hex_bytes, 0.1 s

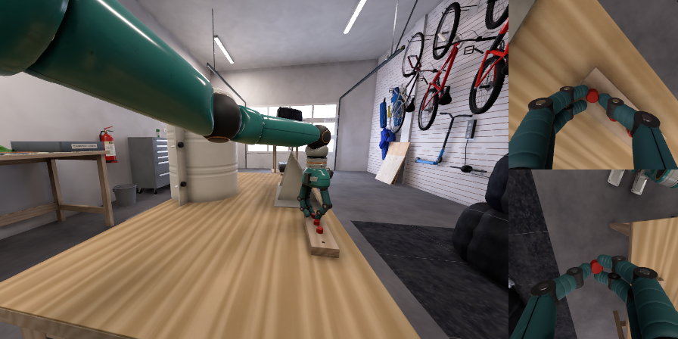R 345 55 139, 0 100 1, -97 0 23, 4, tips 0 -10 144, 12 13 146, -12 8 146. L 187 218 503, 1 100 0, 52 0 -86, 13, tips 0 15 146, 12 -14 147, -12 -16 147. Base. Head 34 9. Camera 877, 0 15 99, 100 0 0

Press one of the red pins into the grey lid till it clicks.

800800800800800800FFF800800800800800800800800800800800800800800800EDD8008287F18007D98028008187FE800800800800800
